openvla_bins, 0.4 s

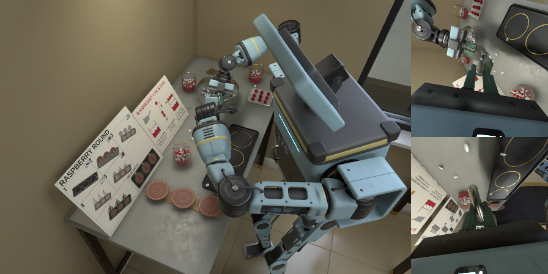R 49 -131 1402, -23 97 11, 97 24 -6, 15. L 31 -107 1240, 12 -14 98, -10 98 16, 16. Base. Camera 1970, 1 -68 -74

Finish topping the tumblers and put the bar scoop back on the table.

128 128 128 128 128 128 0 126 132 113 135 128 127 38 128 128 128
